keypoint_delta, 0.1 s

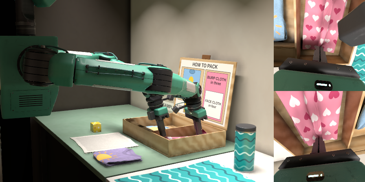R 289 439 1569, 22 97 14, -43 -4 90, 2. L 117 428 1505, 24 97 -5, 42 -15 -90, 2. Base. Camera 493, 0 15 99, 100 0 0

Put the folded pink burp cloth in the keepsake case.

R492507513504500495508501487 L496510510499502498495502506 B500500500
